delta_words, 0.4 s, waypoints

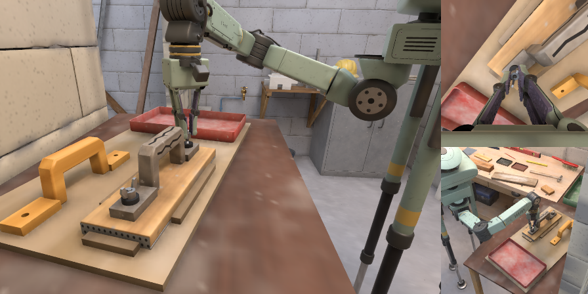R -70 182 554, 0 100 0, -87 0 -50, 14. Base. Camera 1169, 1 38 93, 100 -2 0

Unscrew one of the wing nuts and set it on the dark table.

R right 40 up 16 near 1 ccw 3 close 14 B500500500
